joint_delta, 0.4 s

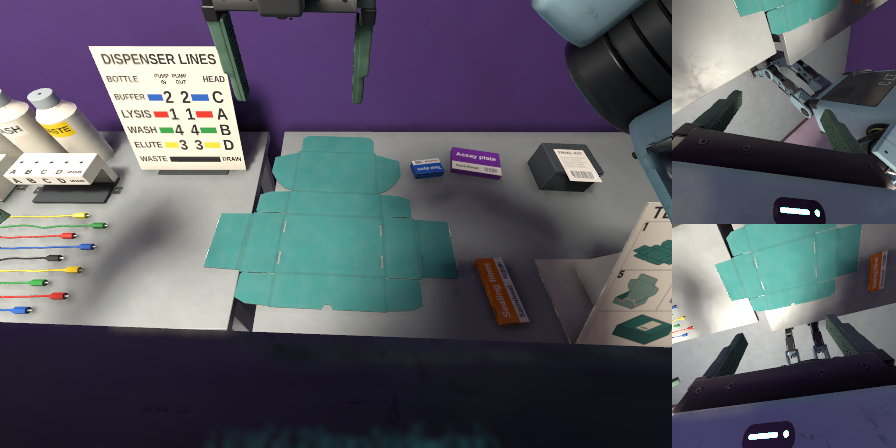R joints 121 -1 -67 78 98 -115 83, 429 51 427, 0 0 -100, 0 -100 0, 110. L joints 41 87 -9 101 129 -107 -10, 331 435 315, -23 -57 -79, -45 -65 61, 110. Torso joints 464. Base. Head 2 56. Camera 148 3 590, 56 2 -83, 4 -100 0

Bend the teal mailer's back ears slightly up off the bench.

R498501498500500502499500 L667335301445442519545500 T501 B500500500
